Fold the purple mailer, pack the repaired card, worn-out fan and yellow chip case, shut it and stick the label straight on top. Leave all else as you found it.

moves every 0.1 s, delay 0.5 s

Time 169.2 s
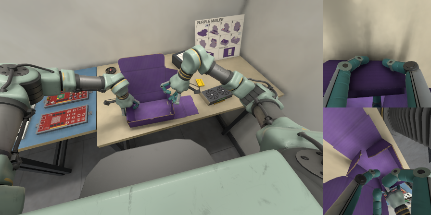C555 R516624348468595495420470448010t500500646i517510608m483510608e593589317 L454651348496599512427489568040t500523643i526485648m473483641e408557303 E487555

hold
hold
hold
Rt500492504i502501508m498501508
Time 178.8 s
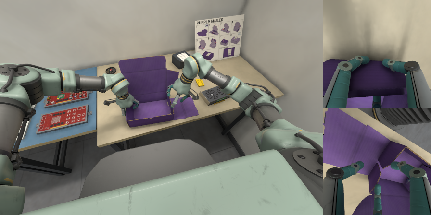C555 R521636353474596496405473483071t500457647i537522646m463524646e593593315 L454651349496599512427489568039t500523643i526486648m475485641e408557304 E487555

Rt500496501i502501502m497500502
Ri509505503m492503503
Ri512506503m486506504
Ri509504501m485505504
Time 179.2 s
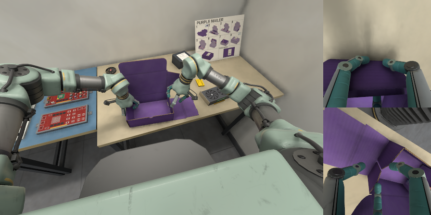C555 R520637353474596496405474483063t500461646i534520646m467521646e592593315 L454651349496599512427489568038t500523643i526486648m475485641e408557304 E487555

Ri506503501m484504504
Ri504502501m484503504
Ri501500500m484502503
Rm484502503
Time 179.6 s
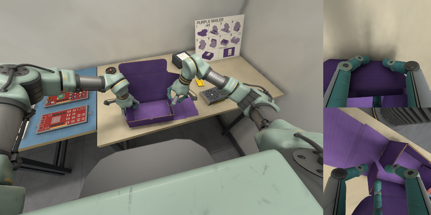C555 R520637353474597496405474483047t500465646i527516646m477516644e592593315 L454651348496599512427489568038t500523643i526486648m475485641e408557303 E487555

Ri499499500m486500502
Ri499500500m487499502
Ri499500500m488497502
Rm489496501 Lt500500504i494503498m507505502
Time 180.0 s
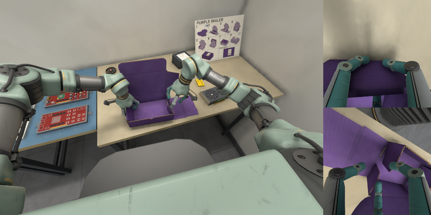C555 R520637353474597496405474483060t500461647i535520647m472521646e592593315 L454651349496599512427489568038t500523643i526486648m475485641e408557304 E487555

Rm490496501 Lt500496504i492505498
R501503500499501499500m491496501 Lt500491504i490506498
Lt500492503i487507497
Rm493497501 Lt500496502i487506497m503501500
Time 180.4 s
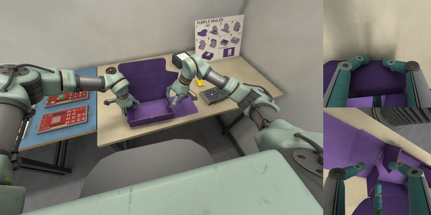C555 R520637353474596496405474483063t500461647i534519647m465523647e592593315 L454651349496599512427489568038t500523643i525485648m475485641e408557304 E487555

R500503500m494497501 Lt500502500i488505497
Rm495498501 Lt500508497i491501497
Rm496498501
Rm497499501
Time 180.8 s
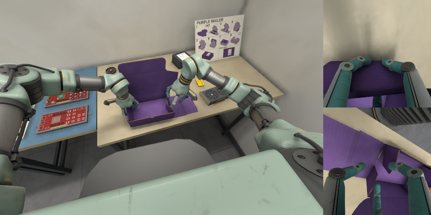C555 R520637353474596496405474483063t500461647i533519647m463520647e592593315 L454651349496599512427489568029t500521647i521489647m479489644e408557304 E487555

Rm498499500
Rm499500500
hold
Rm500500501
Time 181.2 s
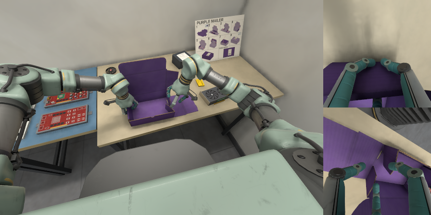C555 R520637353474596496405474483063t500461647i533519647m462518647e592593315 L453651349496599512427489568022t500520648i513495646m480489644e408557304 E487555

Rm501499501
Rm501499501
Rm501499501
Lt500497500i510491501m508504501
Li509491501m510505499
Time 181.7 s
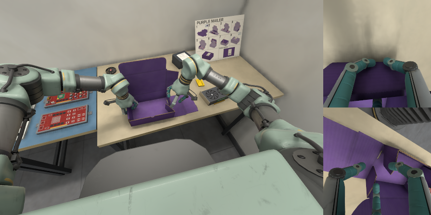C555 R520637353474596496405474483063t500461647i533519647m463519647e592593315 L453651348496599512427489568025t500525646i513495646m480489644e408557303 E487555

Rm499500500 Lt500498500i509490501m509505499
Rm501501499 L499499498i508491501
Li504493502
Li499498502
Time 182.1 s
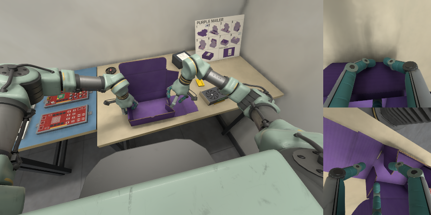C555 R520638353474597496405474483061t500461647i533519647m466519647e592593315 L454651348496599512427489568025t500525646i512494645m480489644e408557303 E487555

Li491505501
hold
hold
hold
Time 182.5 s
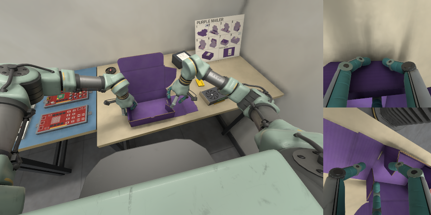C555 R520638352475597495405474484061t500461647i533519647m466518647e591593315 L454651348496599512427489568027t500523646i523486647m488492645e408557303 E487555

hold
Lm515507492
Lm516508490
Li496500499m514507491
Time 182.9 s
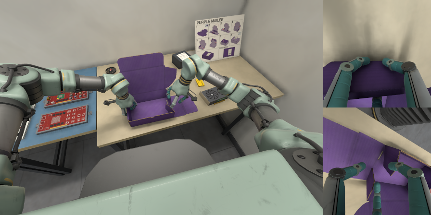C555 R520638352475597495405474484061t500461647i533519647m466519647e592593315 L454651348496599512427489568026t500523646i522486649m487493645e408557303 E487555

Li493498499m510505493
hold
hold
Lt500499501
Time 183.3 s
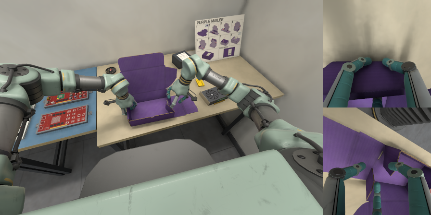C555 R520638352475597495405474484061t500461647i533519647m466519647e592593315 L454651348496599512427489568023t500523646i520488649m489495644e408557303 E487555

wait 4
R495480495504490503500
R490463492508478506500
R483457487513463509500 L500499499
R478466483517452511500
R475477481521446513500 L500500498
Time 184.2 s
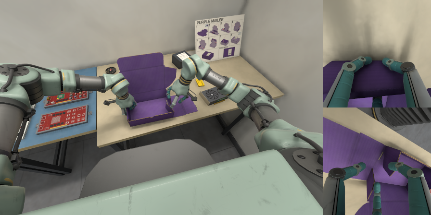C555 R520638352475597495405474484061t500461647i533519647m466519647e592593315 L454651348496599511427489568021t500523648i521489649m492496643e408557303 E487555

R473483481524444514500
R473486481526444514500
R471489482528445513500 L499500499
R470491483530446513500
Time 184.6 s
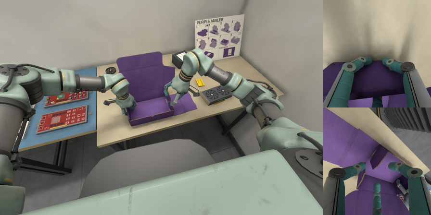C555 R517628350469595497415471457061t500461647i533519647m466519647e593590316 L454651348496599511427489568021t500523648i520488649m491496643e408557303 E487555

R469494483532447512500 L499501499
R468496483534448512500
R468497484535449512500
R467498484537450512500 L500501498
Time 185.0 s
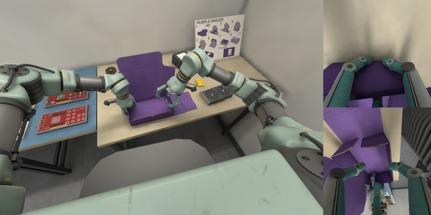C555 R507623344456590499463481409061t500461647i533519647m466519647e595588316 L454651348496599512427489568021t500523648i520489649m491497643e408557303 E487555

R467498484539452512500
R467498484541454512500
R469498485540457511500 L500502499t500499498
R478498489529469508500 Lt500499497
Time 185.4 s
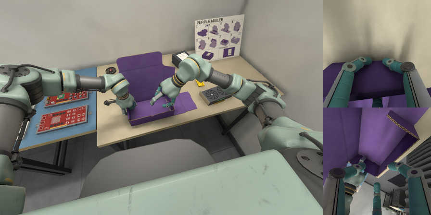C555 R497621340445583501524516404061t500461647i533519647m466519647e594588317 L454651348496599511427489568021t500523648i520489649m491497643e408557303 E487555

Lt500499496
Lt500498497
Lt500497498
R500499499501500500500 L499500498t500496500
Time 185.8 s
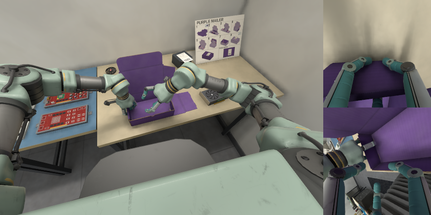C555 R486620335433575502562557446061t500461647i533519647m466519647e592590317 L454652348496599512427489568021t500523648i520489649m491497642e408557303 E487555

hold
hold
hold
Rt500504501i499500501m501499501
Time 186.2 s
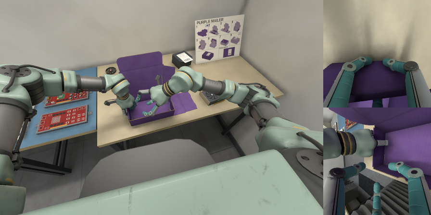C555 R481620333429571502567568472061t500461647i533519647m466519647e591590317 L454652348496599511427489568021t500524645i520489649m492497642e409558304 E487555

Rt500522503i495499504m505497504
Rt500543499i489496507m510494507
Rt500558488i483494507m514491507
Rt500549483i483494504m514491504
Ri489496502m510494502
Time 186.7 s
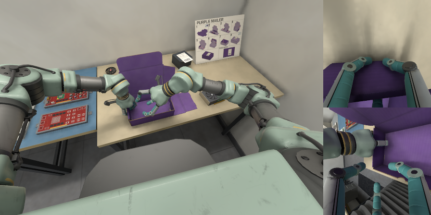C555 R481620333429571502567569473061t500461647i533519647m466519647e591591317 L454652348496599512427489568020t500523646i520489649m492497642e408558303 E487555

hold
Rt500503498i497498499m503498499
Rt500493504i493495491m505497491
Rt500484509i496495476m509496475
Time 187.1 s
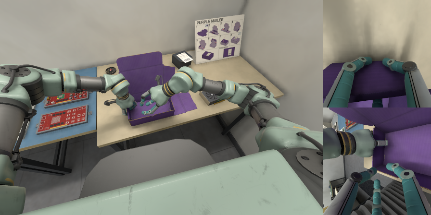C555 R481620333429571502567569473026t500501648i526517654m473515654e591591317 L454652348496599512427489568020t500523646i520489649m492497642e408558303 E487555

Rt500474512i503497460m501500461
Rt500477510i508501465m495503465
Rt500480509m494506475
Rt500489505i501502487m499503486
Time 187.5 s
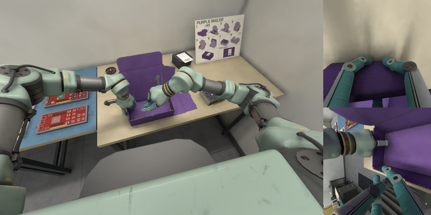C555 R481620333429571502567569473030t500530633i515513655m482509655e591591317 L454652348496599512427489568020t500523646i520489649m492497642e408558303 E487555

Rt500496501i502502495m497502495
Rm498501498
R487502496i501501499
R466508492500498500500
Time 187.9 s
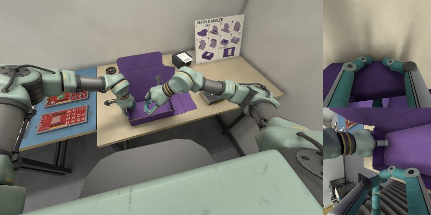C555 R481620333429571502567569473013t500513641i514506621m486505622e591591317 L454652348496599512427489568020t500523646i520489649m492497642e408558303 E487555

R448518488500497500500
R441529487500496500500
R452530488
R471521492
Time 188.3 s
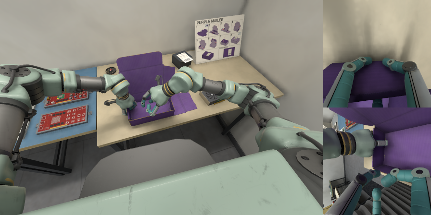C555 R481620333429571502567569473009t500501646i516509609m484509608e591591317 L454652348496599512427489568020t500523646i520489649m492497642e408558303 E487555

hold
R498501498
hold
hold
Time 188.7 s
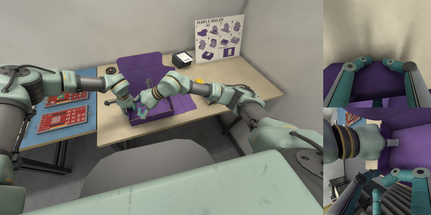C555 R468625330429570500568569474009t500500647i516510608m483509608e578595320 L454652348496599512427489568020t500523646i520489649m492497642e408558303 E487555

R518486505500499501500
R537475512501497502500
R554472523502493505500
R561480528503489507500e556483489
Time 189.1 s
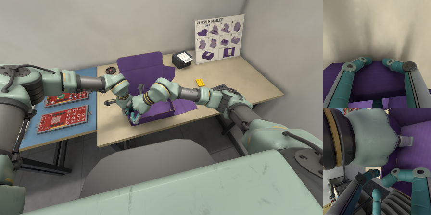C555 R461631329429571500568569475009t500500647i516510608m483509608e571599319 L454652348496599512427489568020t500523646i520489649m491497642e409558303 E487555

R564489532503486510500
R564493534504485511500
R564495534505486512500
R563495534505486513500
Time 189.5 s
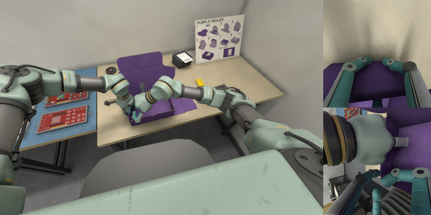C555 R466628330429570499568569476009t500500647i516510608m483509608e576597319 L454652348496599512427489568020t500523646i520489649m491497642e409558303 E487555

R563499534505486513500
R561504535506486514500
R559513536507487515500
R553520535507489514500
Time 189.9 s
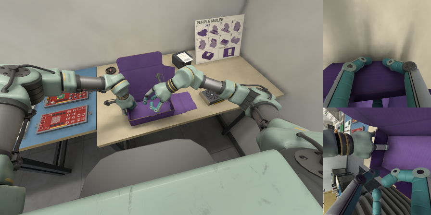C555 R486622340423563491564576488009t500500647i516510608m483509608e594591315 L454652348496599512427489568020t500523646i520489649m491497642e408557303 E487555

R537516524505492511500
R519508512
hold
R500499499
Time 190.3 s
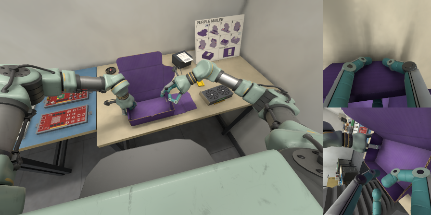C555 R507622352417553482553585501009t500500647i516510608m483509608e603589310 L454652348496599512427489568020t500523646i520489649m491497642e408557303 E487555

hold
hold
hold
hold
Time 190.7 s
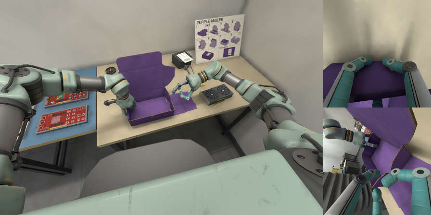C555 R521627361413542476540591511009t500500647i516510608m483509608e601590311 L453652348496599511427489568020t500523646i520489649m492497642e408557303 E487555

hold
R498498498
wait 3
Ri493496503m507496503
hold
Ri502501506m499501506
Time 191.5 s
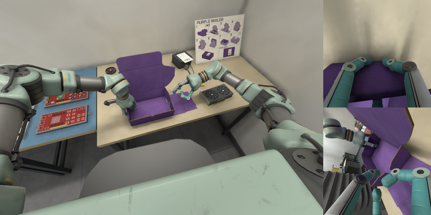C555 R522627361413542475540591512009t500500647i516510608m483509608e601590311 L453652348496599512427489568020t500523646i520489649m491497642e408557303 E487555

Ri510506509m490506509
Ri510506509m490506509
Ri511506508m489507508
Ri512507507m488507507
Ri513507506m487507506
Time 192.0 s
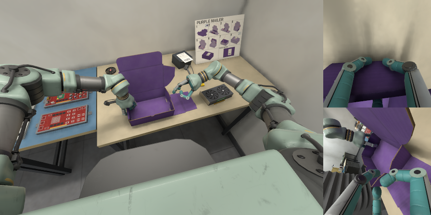C555 R521627361413542476540591512003t500500647i512507611m487507611e601590311 L453652348496599512427489568020t500523646i520489649m491497642e408557303 E487555

Ri513507505m487507505
Ri510506505m490506505
Ri508505504m493505504
Ri506504504m494503504
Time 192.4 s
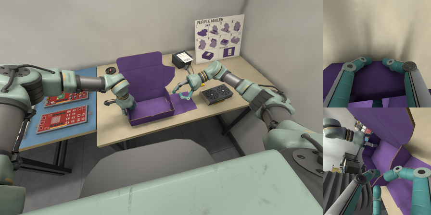C555 R521627361413542475540591512017t500500647i521513621m478513620e601590311 L454652348496599512427489568020t500523646i520489649m491497642e408557303 E487555

Ri506503504m495503504
Ri505503504m495503504
Ri494496505m506496505
Ri494496505m506496505
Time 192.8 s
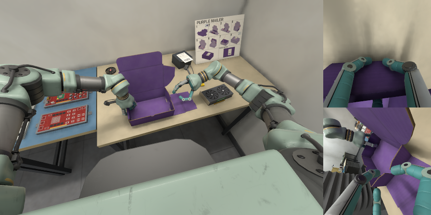C555 R521627361413542475540591512040t500500647i536521628m464521628e601590311 L454652348496599512427489568020t500523646i520489649m491497642e408557303 E487555

Ri502501504m498501504
Ri512507502m488507502
Ri514508501m486508501
Ri512507501m488507501
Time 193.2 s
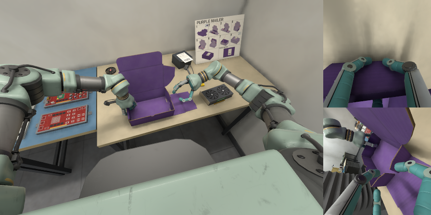C555 R521627361413542476540591512051t500500647i543525633m457525633e601590311 L454652348496599512427489568020t500523646i520489649m491497642e408557303 E487555

Ri509505501m492505501
Ri507504501m493504501
Ri506504501m494504501
Ri506504501m494504501
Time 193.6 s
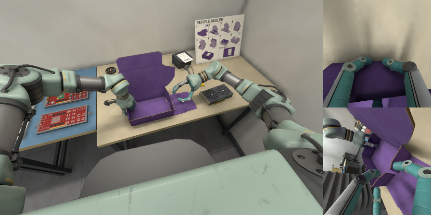C555 R521627361413542476540591512051t500500647i544525638m457525638e601590311 L454652348496599512427489568020t500523646i520489649m491497642e408557303 E487555

Ri506503501m494503501
Ri506503501m494503501
Ri506503500m494503500
Ri506504500m494504500
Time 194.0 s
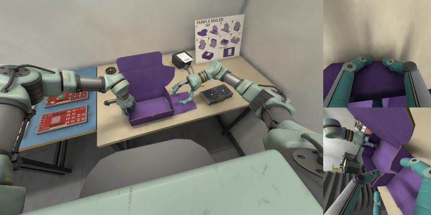C555 R521627361413542476540591512071t500500647i557533640m444532639e601590311 L454652348496599512427489568020t500523646i520489649m491497642e408557303 E487555

R499499499i506504500m494504500
R497501498i506504499m494503500
R494502497i506503499m494503499
R492504496i506503499m494503499
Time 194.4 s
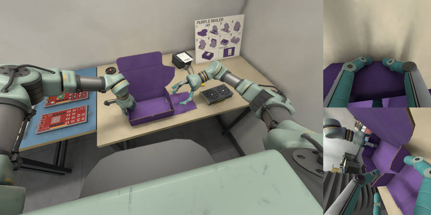C555 R521627361413542476540591512082t500500647i564537641m436536641e601590311 L454652348496599512427489568020t500523646i520489649m491497642e408557303 E487555

R491504496i506503499m494504499
R491505496i506503498m494504499
R491505496i506504498m494504498
R491505496i506504497m494504497
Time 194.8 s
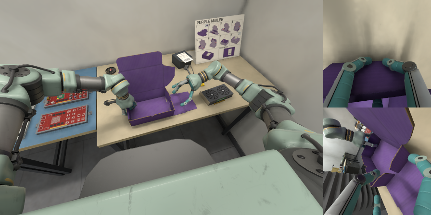C555 R521628361413542476540591512094t500500647i572542641m429541641e601590311 L454652348496599512427489568020t500523646i520489649m491497642e408557303 E487555

R491504496i506503497m493504496
R491504497i506503497m494504496
R491504497i505503497m494503497
Ri505503497m495503497
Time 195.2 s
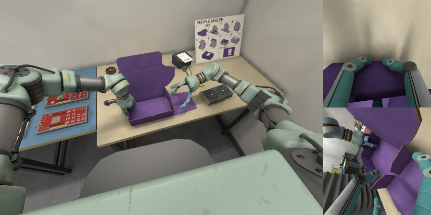C555 R519629360413542475540591512106t500500647i579545639m421545639e599591311 L454652348496599512427489568020t500523646i520489649m491497642e408557303 E487555

Ri504502497m496502497
Ri503502498
hold
hold
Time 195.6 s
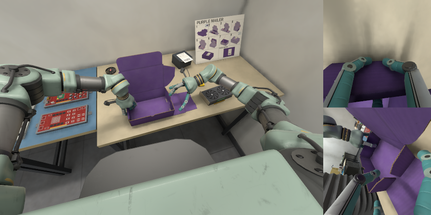C555 R516631359413542475540591512117t500500647i586550636m413550636e598593311 L454652348496599512427489568020t500523646i520489649m491497642e408557303 E487555

Ri505503495m494503495
hold
hold
hold
hold
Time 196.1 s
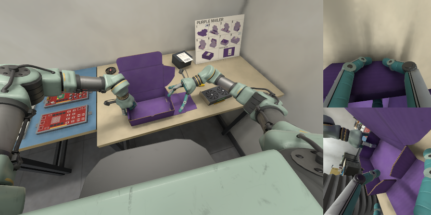C555 R515632359413542475540591512126t500500647i593553632m408553632e597594311 L454652348496599512427489568020t500523646i520489649m491497642e408557303 E487555

hold
hold
hold
hold
R500499498499500506500m500501499
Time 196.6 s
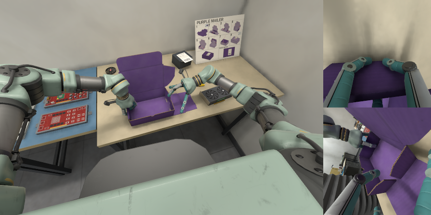C555 R515632359413542475540591512134t500500647i597556627m402556627e597594311 L454652348496599512427489568020t500523646i520489649m491497642e408557303 E487555

R501499498497500512500
R502499498495500516500m500500499
R501499499495500518500
R494500497495500518500m499500500
R487502495495500517500
R482501493496500512500
R482501493498500507500m500500499
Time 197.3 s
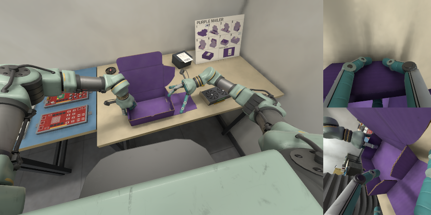C555 R515632359410535475533594510134t500500647i597556627m402557626e596595311 L454652348496599512427489568020t500523646i520489649m491497642e408557303 E487555

R488499495m498501497
Rm497502496
R498498498m497502496
Rm497502496
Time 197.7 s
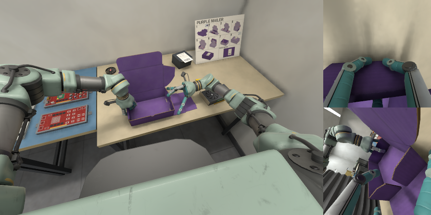C555 R513632359405514473514599504135t500500647i597556627m401557626e591600310 L454652348496599512427489568020t500523646i520489649m491497642e408557303 E487555

Rm497502496
hold
Ri493496507m499500500
Ri492495508m502499503
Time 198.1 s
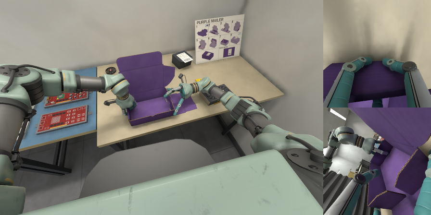C555 R509633358404510473510599503135t500500647i597556627m402557627e588603310 L454652348496599512427489568020t500523646i520489649m491497642e408557303 E487555

Rm504498504
Ri491495507m505497505
Ri491496507m502499502
Ri490496507
Ri489498507m500501500
Ri489499507
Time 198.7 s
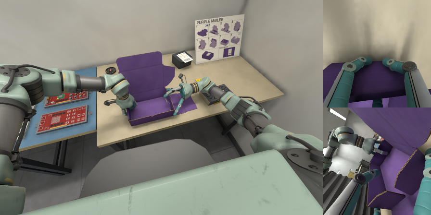C555 R509633358404510473510599503131t500500647i593554631m402557627e588603310 L454652348496599512427489568020t500523646i520489649m492497642e408557303 E487555

Ri488499507
Ri489498506
hold
hold
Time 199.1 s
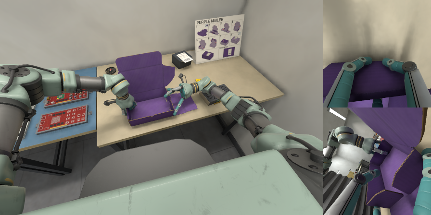C555 R510633358404511473510599503127t500500647i591551634m403554629e588603310 L453652348496599511427489568020t500523646i520489649m492497642e408557303 E487555

Ri509504493m498503496
Ri509504493m498504496
Ri509503493m500504498
Ri507503493m503500502
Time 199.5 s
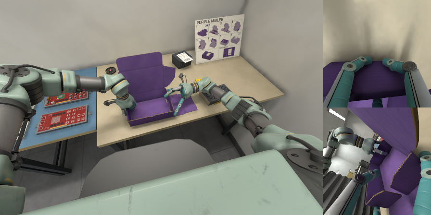C555 R510633358404511474510599504125t500500647i584552637m402555627e588603310 L453652348496599511427489568020t500523646i521490649m492497642e408557303 E487555

Ri506502495m501498502
Ri504501497m500498501
Rm500496502
Ri502500499m500497501
